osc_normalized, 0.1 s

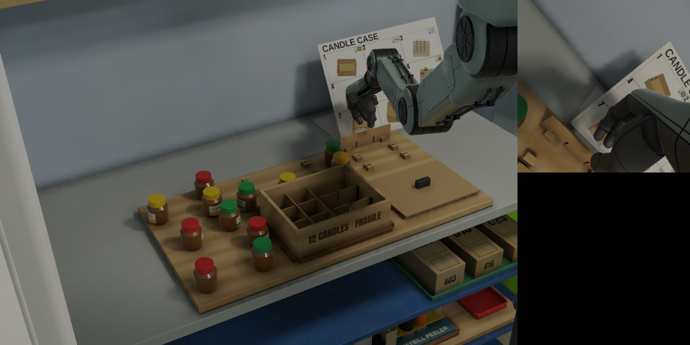R 700 -460 924, -7 -25 -97, 96 -28 0, 17, tips 19 38 148, 31 74 150, 9 74 150, -13 48 80. Base. Camera -394 895 1860, 64 -55 -54, -68 -74 -5

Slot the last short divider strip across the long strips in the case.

[-0.001, 0.002, -0.033, 0.000, 0.000, 0.000, 0.76, 0.000, 0.006, 0.000, 0.000, 0.006, 0.000, 0.000, 0.000, 0.000, 0.000, 0.000, 0.000, 0.000, 0.000, 0.000]
